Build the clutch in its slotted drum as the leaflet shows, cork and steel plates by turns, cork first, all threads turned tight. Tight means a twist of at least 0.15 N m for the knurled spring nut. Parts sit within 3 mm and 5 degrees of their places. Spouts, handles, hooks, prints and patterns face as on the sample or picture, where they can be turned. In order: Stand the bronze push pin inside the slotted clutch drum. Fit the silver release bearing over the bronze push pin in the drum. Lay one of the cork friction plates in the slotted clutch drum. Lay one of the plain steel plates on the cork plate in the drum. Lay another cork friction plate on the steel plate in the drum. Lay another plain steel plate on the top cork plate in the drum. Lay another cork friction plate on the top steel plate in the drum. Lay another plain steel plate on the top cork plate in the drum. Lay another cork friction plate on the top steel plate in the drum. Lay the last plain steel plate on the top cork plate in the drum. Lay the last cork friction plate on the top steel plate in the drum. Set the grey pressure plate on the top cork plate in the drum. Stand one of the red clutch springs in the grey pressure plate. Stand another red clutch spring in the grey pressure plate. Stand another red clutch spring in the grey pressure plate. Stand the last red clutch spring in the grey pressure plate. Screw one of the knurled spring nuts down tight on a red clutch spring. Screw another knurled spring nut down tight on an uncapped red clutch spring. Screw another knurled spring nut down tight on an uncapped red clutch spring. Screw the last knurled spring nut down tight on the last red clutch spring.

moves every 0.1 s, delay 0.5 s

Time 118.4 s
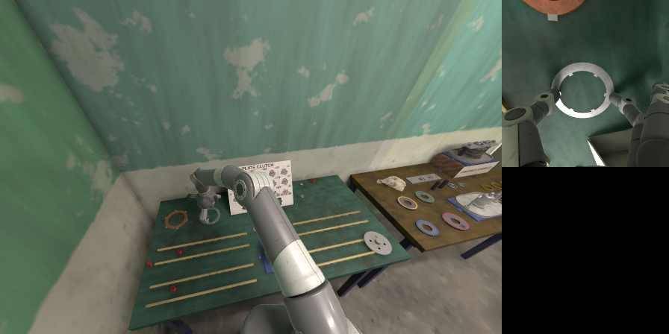C539 R436709405500600501510499599090t500441676i530616664m500554678r470619662e499595343

Rr500492505
R500496500
R500490499i500496502
R502479496500501500500
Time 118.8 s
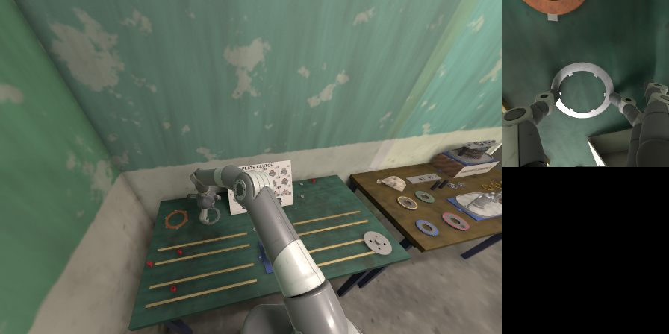C539 R436709405500600501510499599090t500441676i530606671m500554678r470609669e499594343

R506471490500503500500
R514468479500507500500i500498501
R521471466500511500500
R526474460499514500500
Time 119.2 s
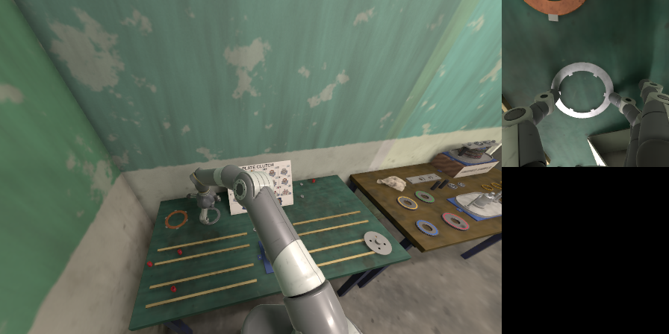C539 R436708405500600501510499599090t500441676i530601674m500554678r470601674e499594343

R528478458499515500500
R532481461499516500500e523459477
R537484463499516500500e524463477
R542487467499517500500e524467476
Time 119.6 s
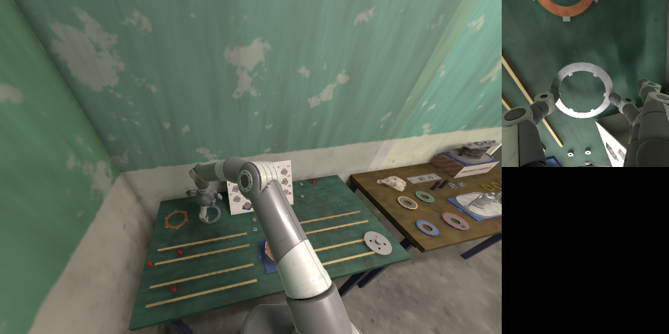C539 R441696398500600502518498598090t500440676i530598675m500554678r470600675e503582339

R545490471498518500500
R548493474498518500500
R550496477499517499500
R551498480499517499500
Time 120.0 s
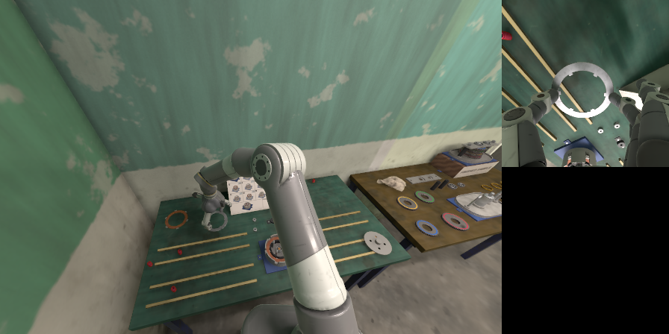C539 R454687381500600502540498592092t500439676i530597676m500554678r470600675e513561329

R551499483499517500500
R552499484499518500500
R552499483499518500500
R552500483499517499500
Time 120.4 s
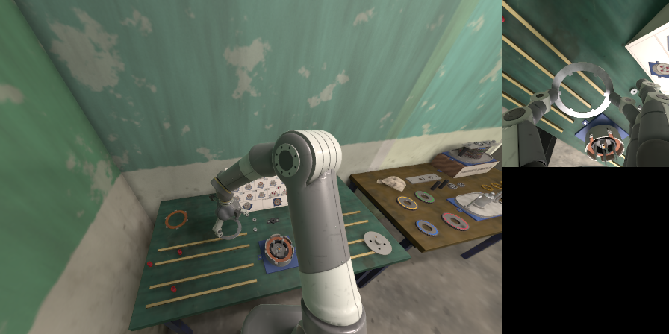C539 R474684368500600501563499577092t500438676i530597676m500554678r470600675e523547318

R551500484499516499500
R549500485499516500500
R546500485500516500500
R539500487500513499500
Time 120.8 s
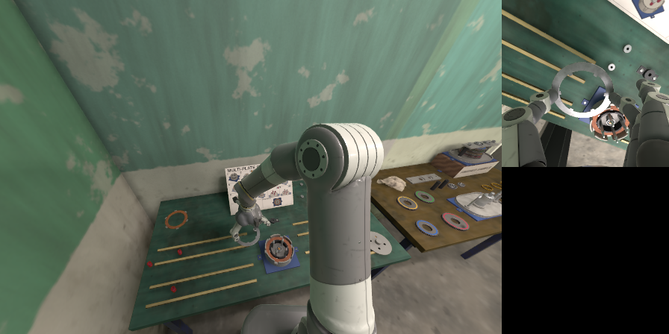C539 R497683360499600501582500558092t500438676i530597676m500554678r470600675e531539308

R530499490499510499500e510497491
R520499494499507499500
R512500497500504500500
R505500498
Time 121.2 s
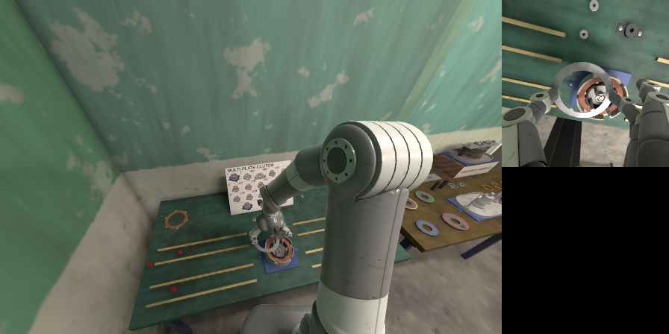C539 R519683354499600500594501535092t500438676i530597676m500554678r470600675e538535300

hold
hold
hold
hold
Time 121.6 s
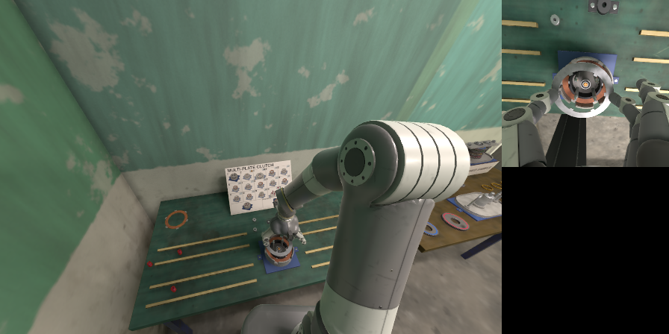C539 R531683350500600500598500522092t500438676i530597676m500554678r470600675e542533295

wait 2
R501510500
R502519500501501500500
R501522501
R500518501501500501500
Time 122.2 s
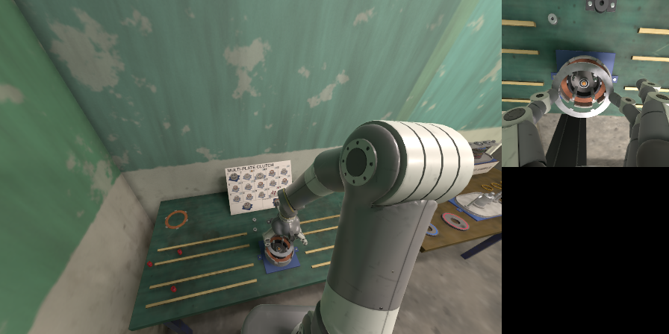C539 R531683350500600500598500521092t500438676i530597676m500554678r470600675e543533294

R500514500
R501510499
R500507500
R500506500
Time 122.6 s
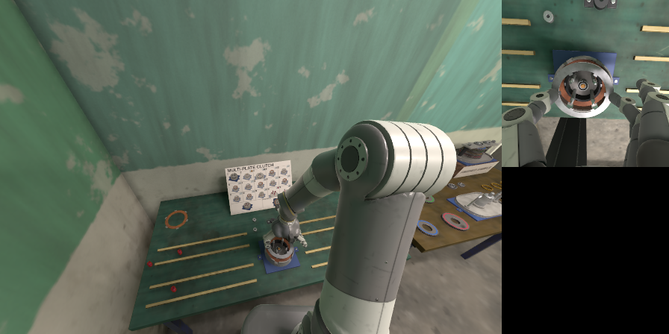C539 R532689350500600501598500520092t500438676i530597676m500554678r470600675e543534298

R500504500500500501500
hold
hold
Rt500510500i500499500m500487500
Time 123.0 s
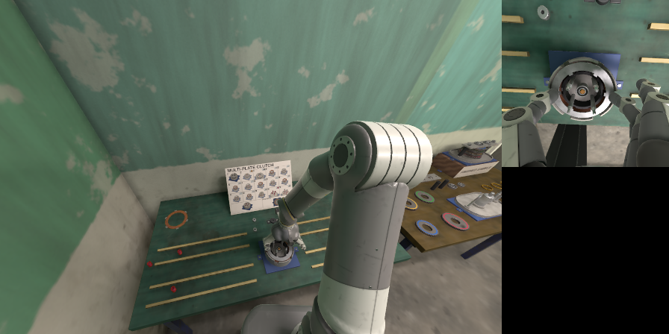C539 R532694350499600501598501521092t500438676i530597676m500554678r470600675e544537304

Rt500507500i500506496m500493500r500506496
R500500500t500501500i500516490m500503500r500517489
R500494500t500496500i500521487m500509500r500518488
R500486500t500495500i500520486m500511500r500516489
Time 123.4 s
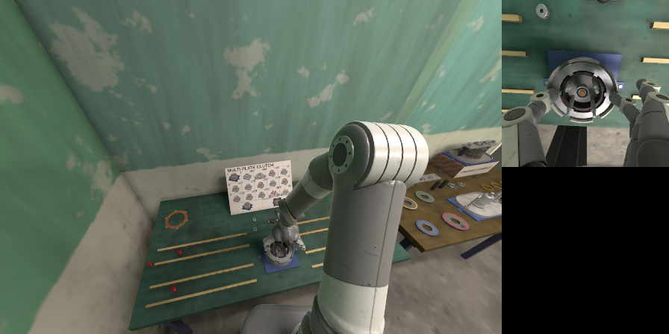C539 R532696350498600501598502521092t500439676i530597676m500554678r470600675e544538306

R500478500499500499500t500494500i500515489r500512490
R500475500m500503500
R499479501499500499500r500504496
R500487500
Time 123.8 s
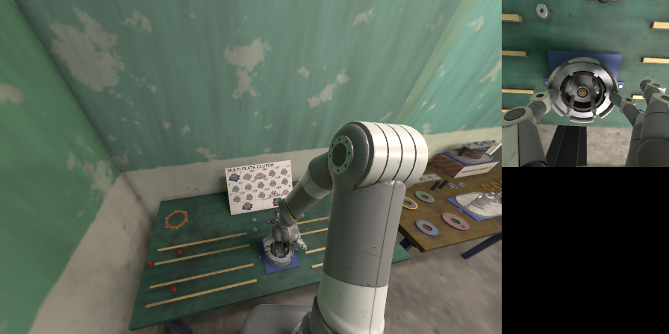C539 R532695350498600501598501521093t500439676i530606670m500555678r470610669e544538306

R500494500
hold
hold
hold
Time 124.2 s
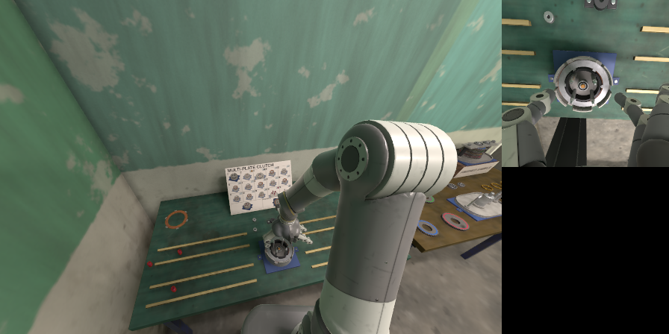C539 R532685350500600500598500520108t500433676i530625657m500565678r470624657e543533296

hold
hold
hold
Rt500498500m500501500
Rt500492502m500508501
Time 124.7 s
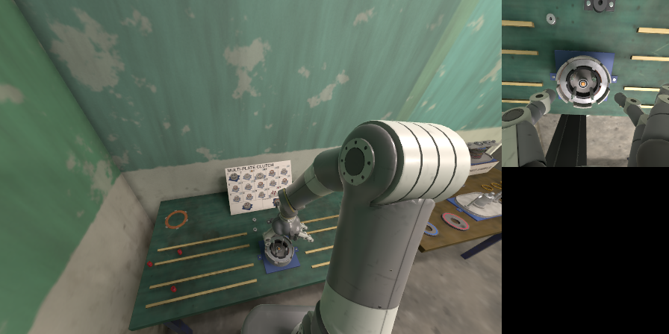C539 R532684350500600500598500521108t500433676i530625657m500565678r470624657e543533295

Rt500483502m500517501
Rt500479501m500522500
Rt500482499m500518499
Rt500489498
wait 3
R491500503500501500500t500507500m500491500
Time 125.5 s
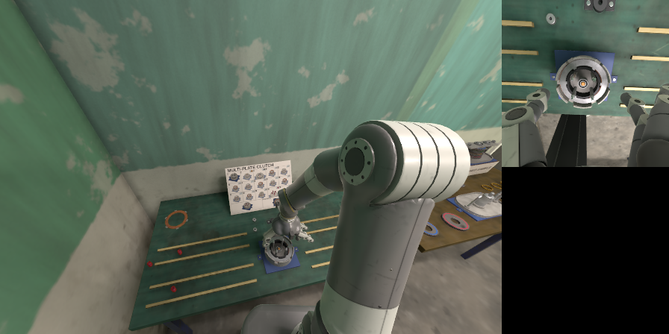C539 R532684350500600500598500521139t500419678i530625657m500581679r470624657e543533295

R480500507t500512500m500488500
R467500512500502499500t500511500m500489500
R459500516500503500500t500509499m500490499
R453500517500503500500t500507500m500489500e486508517
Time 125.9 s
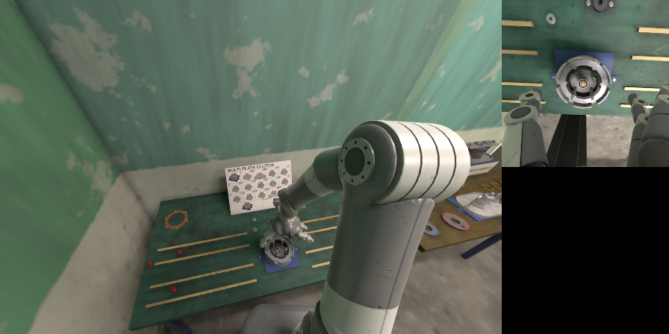C539 R532684350500600500598500521152t500409676i530625657m500591678r470624657e543533295

R451500517500504500500t500507500m500489500
R451500518500504500500t500507500m500488500
R451501518500503501500t500507499m500488500
R451504518501503501500t500507499m500489500
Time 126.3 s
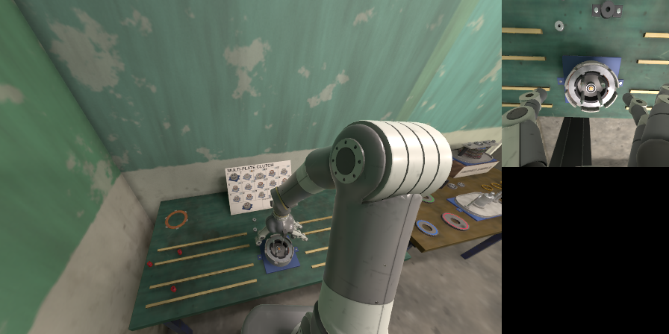C539 R524684353500600500598500518138t500418677i530625657m500580678r470624657e540534298

R452506518501504500500t500507500m500488500
R452508517500504500500t500508500m500488500
R452510517500503501500t500509500m500488497
R452510518501503501500t500510500m500488491e476521519
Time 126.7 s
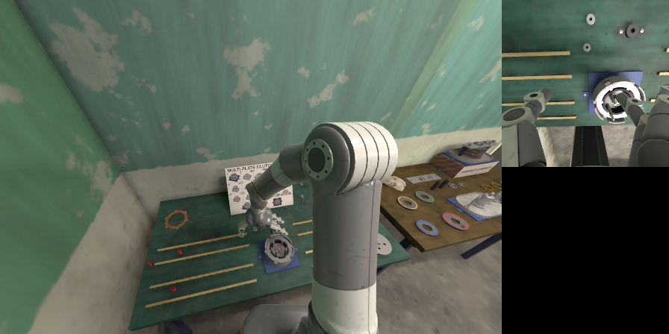C539 R503684360501600499599499513117t500426677i530625657m500567678r470624657e532538306

R451509518501503501500t500510500m500488486e475522518
R452510517501503500500t500510500m500488485e473524516
R452510517501504500500t500509500m500490490
R452510518501504501500t500511494m500491495
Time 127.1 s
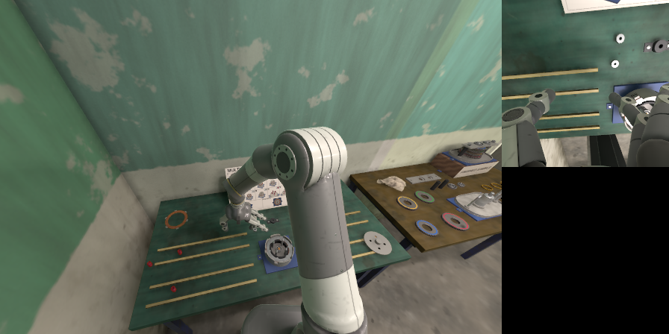C539 R481686368501600499600499507095t500434676i530625657m500552678r470624657e521545314

R452509518501503501500t500512489m500498499
R453510517500503501500t500512485m500496500
R452510517500503501500t500512486
R452510518501504501500t500510491
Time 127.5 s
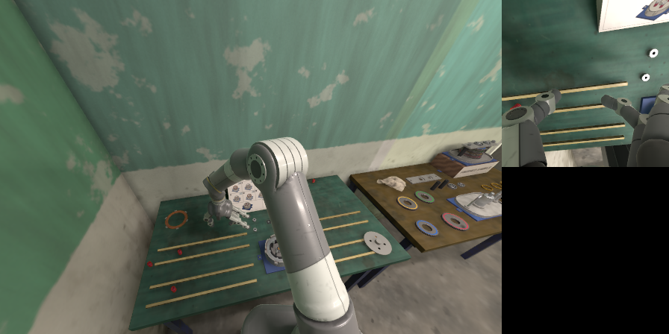C539 R460691376501600499600499502068t500444676i530625657m500536665r470624657e509555322

R452509518501504500500t500507496
R455509516501503500500t500503501
R458509515501503501500t500498504i500498502m500492497r500497503
R465507514t500502501i500499500m500500499r500501500
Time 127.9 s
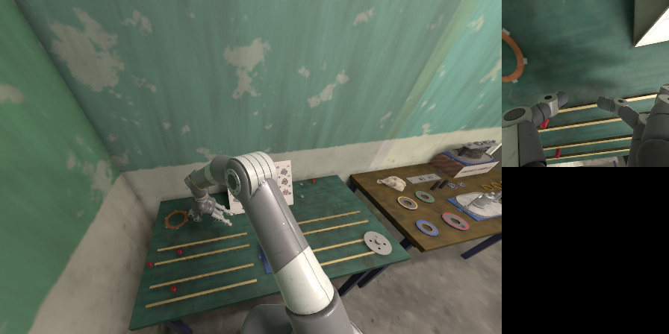C539 R438695383501600499600499497047t500459667i530625657m500529660r470624657e496569327

R473505511501501501500t500503499m500501500
R482503508501501501500i500502498r500501499
R489501505501501501500
R495500502r500502498
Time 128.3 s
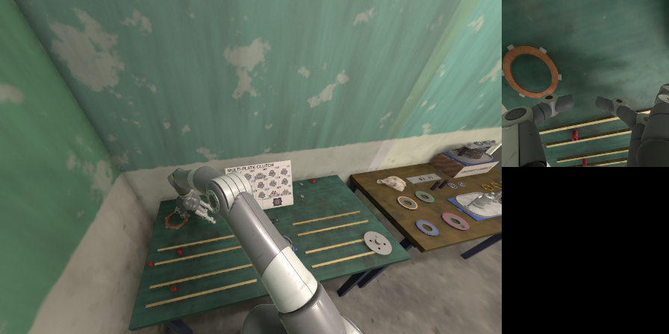C539 R417699390501600499600499491034t500469657i530625657m500527660r470624657e482588329

hold
R500500500
hold
hold
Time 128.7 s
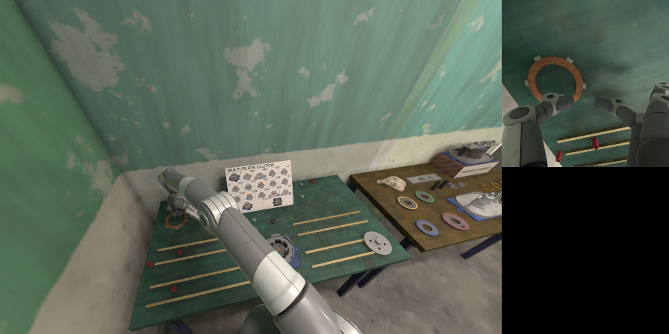C539 R405702395501600499599499489032t500470659i530620661m500526660r470624658e473607329

hold
hold
R500506500
R501514500
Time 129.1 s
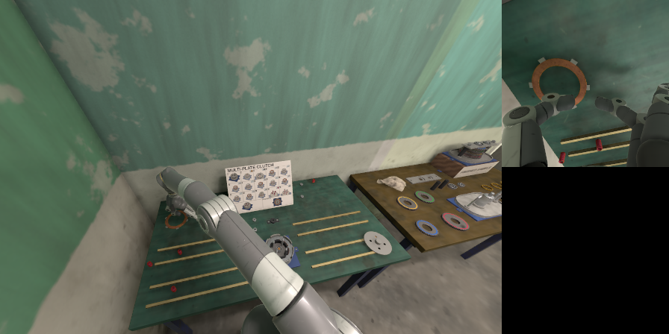C539 R404702395500600500599500488032t500471658i530623659m500526660r470623659e472609329

R501520500
R501521501
R500518501
R500514500
R500508500
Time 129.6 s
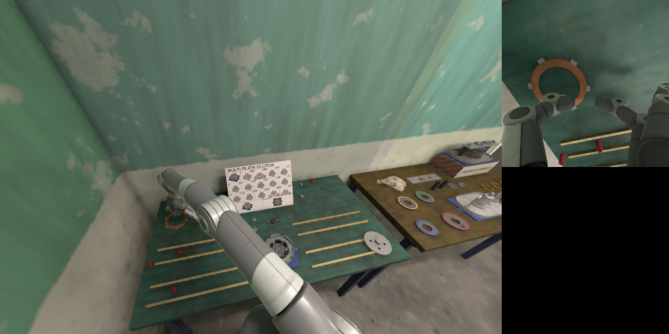C539 R404704395500600500599500488032t500471658i530623659m500526660r470623658e472609329

R500505500
R500502500
hold
hold
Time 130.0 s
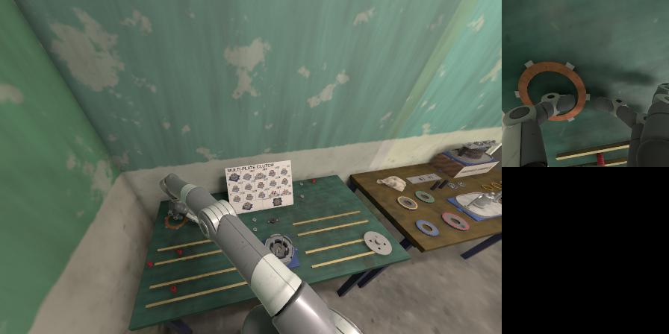C539 R404712395500600500599500488032t500471658i530623659m500526660r470623658e472616329

hold
Rt500504500i500502498m500496500r500502498
Rt500505500
Rm500495500
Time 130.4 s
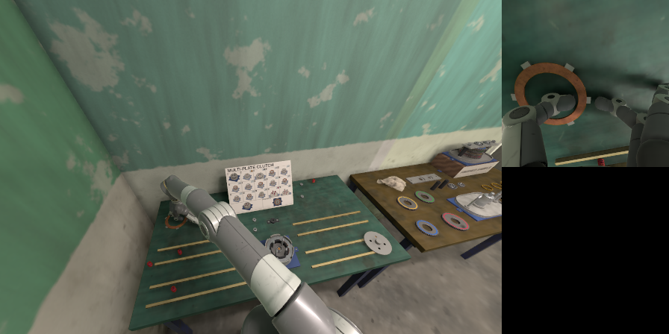C539 R404714396500600500599500488031t500471658i530623659m500526660r470623658e472618329

Rt500504500m500495500r500502498
Rm500495500
Rt500503500m500495500
Rt500503500m500495500
Rt500504500m500495500
Rt500504500m500495500
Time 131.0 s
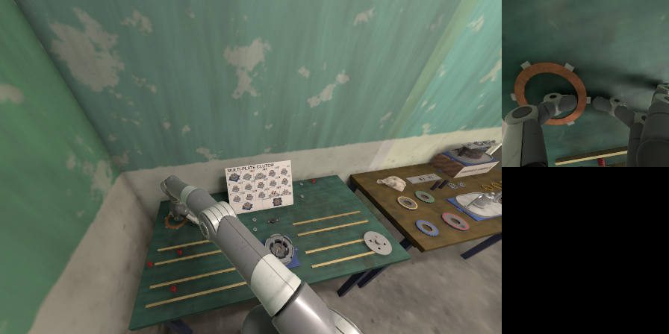C539 R404714396500600500599500488024t500475658i530622659m500522660r470622659e472617329

Rt500500499i500502498m500498499
Rt500502498i500500499m500495497r500500499
Rt500504497i500496504m500493495r500496503
R500501500i500493506m500493496r500493506
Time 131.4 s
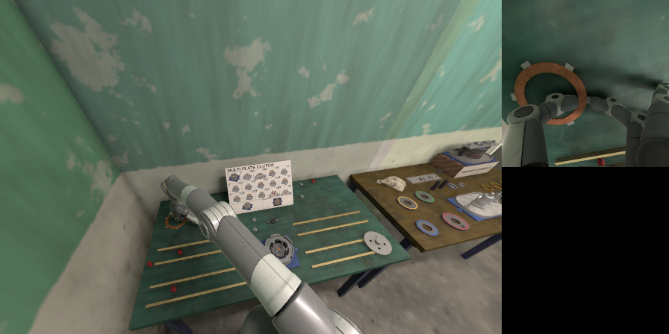C539 R404714396500600500599500488016t500478658i530622659m500517660r470622660e472617329

Rt500506497i500492506m500492496r500492506
R499501500i500491506r500492506
R499497500i500492506
R498491500i500492506r500492506
